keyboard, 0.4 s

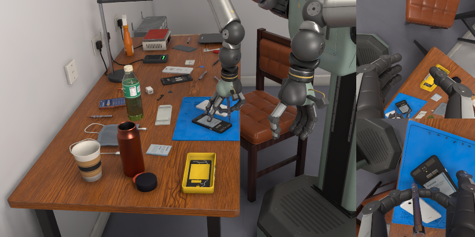R 133 708 1266, -2 100 9, -98 0 -20, 5, tips 0 -13 129, 23 81 144, 0 10 131, -23 81 144. L 245 554 862, -16 98 -8, -90 -18 -40, 52, tips 0 36 145, 23 -34 146, 0 -34 146, -23 -34 146. Base. Camera 770, -4 49 87, 100 8 0

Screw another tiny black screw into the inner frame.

R> a2 w1 x5 L> x1
